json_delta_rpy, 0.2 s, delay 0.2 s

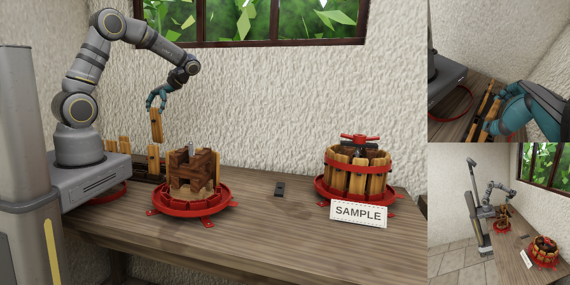R 361 -72 283, -36 9 -93, 17 98 3, 39, tips 13 11 104, 20 63 105, 5 63 105. Base. Camera -563 -678 444, 90 35 -26, 37 -93 0

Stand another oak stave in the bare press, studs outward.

{"arm": {"position": {"x": -37.2, "y": -22.0, "z": -6.5}, "rotation": {"roll": 0.8, "pitch": 1.6, "yaw": -4.3}, "grip": 0.31}}
